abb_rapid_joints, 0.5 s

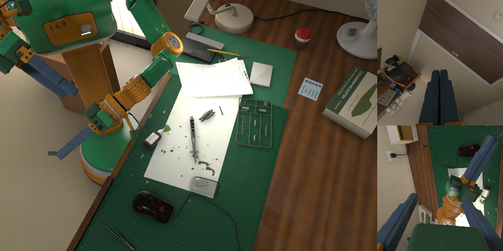R joints 95 31 -39 98 -96 100 -57, 426 -52 399, 50 51 -70, -64 -33 -70, 72. L joints 58 17 -53 81 -88 41 93, 470 -115 251, 28 -92 -25, 69 1 73, 1. Torso joints 754. Camera 875 7 898, -47 23 -85, 41 91 2
T_ROB_R: MoveAbsJ [94.5,30.5,-38.8,98.5,-95.8,99.9,-57.2], vmax, fine, tool0;
T_ROB_R: g_MoveTo 72.0;
T_ROB_L: MoveAbsJ [57.6,17.2,-52.7,81.4,-87.5,40.6,93.1], vmax, fine, tool0;
T_ROB_L: g_MoveTo 0.5;
Set_torso [753.5];

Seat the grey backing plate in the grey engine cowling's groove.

T_ROB_R: MoveAbsJ [101.5,26.1,-43.4,92.2,-100.5,101.3,-68.0], vmax, fine, tool0;
T_ROB_L: MoveAbsJ [45.1,21.8,-36.3,92.0,-73.6,33.1,76.8], vmax, fine, tool0;
T_ROB_L: g_MoveTo 3.9;
